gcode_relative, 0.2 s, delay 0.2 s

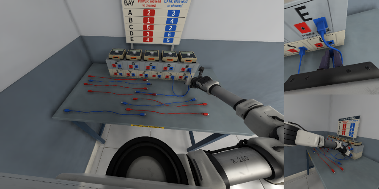R 838 -302 47, 79 0 -61, 1 -100 0, 14. Base. Head 5 50. Camera 247 7 545, 64 6 -76, 9 -100 0

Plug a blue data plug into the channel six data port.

G91 G1 X10.0 Y0.1 Z0.2 A0.0 B0.0 C0.0 S0.2
